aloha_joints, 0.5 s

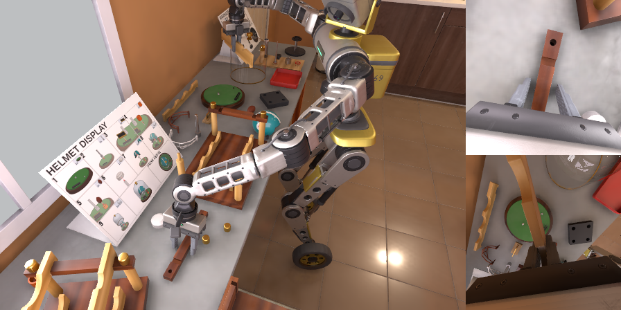R joints 99 69 -87 106 -83 100 104, 410 -333 250, 1 0 -100, -91 -41 -1, 12. L joints 71 48 -91 40 -101 64 -113, 534 546 15, 9 24 -97, 94 -33 0, 51. Torso joints 408. Base. Camera 374 987 785, 3 -74 -67, -100 -4 0
[1.235, 0.845, -1.584, 0.693, -1.763, 1.115, -1.970, 0.46, 1.733, 1.202, -1.510, 1.855, -1.455, 1.748, 1.809, 0.11, 0.408, 0.000, 0.000, 0.000]

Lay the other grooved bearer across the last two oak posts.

[1.249, 0.860, -1.585, 0.719, -1.768, 1.130, -1.960, 0.00, 1.734, 1.203, -1.509, 1.856, -1.455, 1.749, 1.810, 0.00, 0.408, 0.000, 0.000, 0.000]
